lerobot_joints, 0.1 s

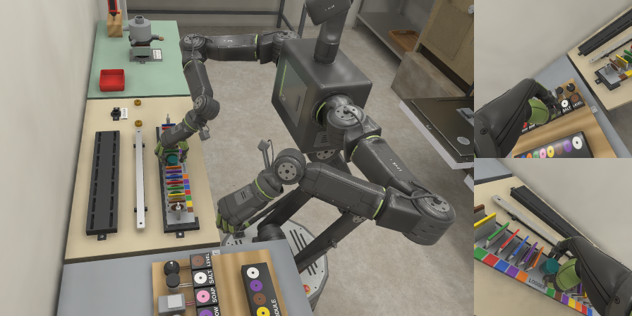R joints 81 26 -98 114 -140 87 -82, 457 -41 64, 0 0 -100, 100 -8 0, 40, tips 15 20 125, 24 74 125, 7 74 125, -10 41 66, -21 39 60. L joints 74 95 -63 132 -105 67 -140, 382 364 206, 1 0 -100, -100 0 -1, 0, tips 15 -42 124, 24 -50 125, 6 -50 125, -10 -42 60, -22 -40 55. Torso joints 443. Base. Camera 594 897 947, -27 -69 -67, -96 28 9
{"right_j1.pos": 80.7, "right_j2.pos": 25.6, "right_j3.pos": -97.9, "right_j4.pos": 114.2, "right_j5.pos": -139.8, "right_j6.pos": 87.1, "right_j7.pos": -81.6, "right_grip.pos": 41, "right_thumb_x.pos": 15.0, "right_thumb_y.pos": 19.5, "right_thumb_z.pos": 124.6, "right_index_x.pos": 24.2, "right_index_y.pos": 74.2, "right_index_z.pos": 125.5, "right_middle_x.pos": 6.7, "right_middle_y.pos": 74.0, "right_middle_z.pos": 125.0, "right_ring_x.pos": -9.6, "right_ring_y.pos": 40.6, "right_ring_z.pos": 65.7, "right_little_x.pos": -21.0, "right_little_y.pos": 38.8, "right_little_z.pos": 59.6, "left_j1.pos": 74.0, "left_j2.pos": 95.4, "left_j3.pos": -63.5, "left_j4.pos": 131.6, "left_j5.pos": -105.1, "left_j6.pos": 67.2, "left_j7.pos": -139.6, "left_grip.pos": 0, "left_thumb_x.pos": 14.9, "left_thumb_y.pos": -41.9, "left_thumb_z.pos": 124.1, "left_index_x.pos": 24.2, "left_index_y.pos": -50.0, "left_index_z.pos": 125.3, "left_middle_x.pos": 5.8, "left_middle_y.pos": -49.9, "left_middle_z.pos": 125.0, "left_ring_x.pos": -9.8, "left_ring_y.pos": -41.5, "left_ring_z.pos": 60.4, "left_little_x.pos": -21.6, "left_little_y.pos": -40.3, "left_little_z.pos": 54.7, "t1.pos": 443.0, "forward.pos": 0.0, "left.pos": 0.0, "turn_left.pos": 0.0}

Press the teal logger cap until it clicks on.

{"right_j1.pos": 80.7, "right_j2.pos": 25.6, "right_j3.pos": -97.9, "right_j4.pos": 114.2, "right_j5.pos": -139.8, "right_j6.pos": 87.0, "right_j7.pos": -81.6, "right_grip.pos": 39, "right_thumb_x.pos": 15.1, "right_thumb_y.pos": 22.5, "right_thumb_z.pos": 124.7, "right_index_x.pos": 24.2, "right_index_y.pos": 71.6, "right_index_z.pos": 125.4, "right_middle_x.pos": 6.7, "right_middle_y.pos": 72.1, "right_middle_z.pos": 124.9, "right_ring_x.pos": -9.6, "right_ring_y.pos": 40.7, "right_ring_z.pos": 66.0, "right_little_x.pos": -20.8, "right_little_y.pos": 38.9, "right_little_z.pos": 59.6, "left_j1.pos": 74.0, "left_j2.pos": 95.4, "left_j3.pos": -63.5, "left_j4.pos": 131.6, "left_j5.pos": -105.2, "left_j6.pos": 67.1, "left_j7.pos": -139.6, "left_grip.pos": 0, "left_thumb_x.pos": 14.9, "left_thumb_y.pos": -43.7, "left_thumb_z.pos": 122.8, "left_index_x.pos": 23.2, "left_index_y.pos": -49.0, "left_index_z.pos": 125.2, "left_middle_x.pos": 5.6, "left_middle_y.pos": -48.8, "left_middle_z.pos": 124.5, "left_ring_x.pos": -9.8, "left_ring_y.pos": -41.6, "left_ring_z.pos": 60.4, "left_little_x.pos": -21.3, "left_little_y.pos": -40.3, "left_little_z.pos": 54.8, "t1.pos": 443.0, "forward.pos": 0.0, "left.pos": 0.0, "turn_left.pos": 0.0}
